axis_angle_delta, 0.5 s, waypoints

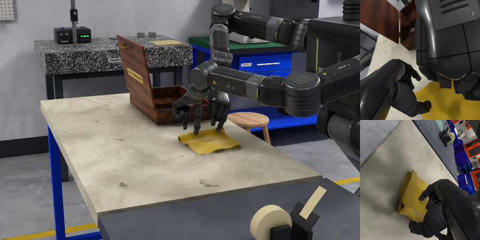R 420 -125 47, 27 -5 -96, 19 98 0, 32, tips 15 14 124, 15 79 125, 6 43 74, -10 41 66, -22 39 60. L 510 -126 46, 0 0 -100, -16 99 0, 32, tips 15 -14 125, 15 -80 125, 6 -43 74, -10 -41 65, -22 -39 59. Base. Camera 1103 1321 535, -34 -90 -28, -93 36 0

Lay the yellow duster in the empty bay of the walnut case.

right position: 0.0 0.0 1.4; thumb: 0.0 0.0 0.0; index: 0.0 0.0 0.0; middle: 0.0 0.0 0.0; ring: 0.0 0.0 0.0; little: 0.1 0.0 0.0
left position: 0.0 0.0 1.3; thumb: 0.0 0.0 0.0; index: 0.0 0.0 -0.1; middle: 0.0 0.0 0.0; ring: 0.0 0.1 0.0; little: 0.0 0.0 0.0
base: 0.0 0.0 0.0
